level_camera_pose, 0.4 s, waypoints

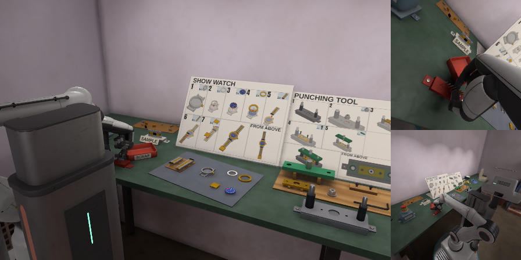R -294 516 1041, 14 98 -10, 54 1 84, 0, tips 24 54 155, 26 77 157, 10 64 89, -14 60 79, -31 59 73. Base. Camera 539, 0 35 93, 100 0 0
R426629510514598490554501584000t500500500i500500500m500500500r500500500l500500500 B500500500

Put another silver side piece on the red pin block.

R427629510514598490554501584002t500496500i499506500m500499507r500497504l500500504
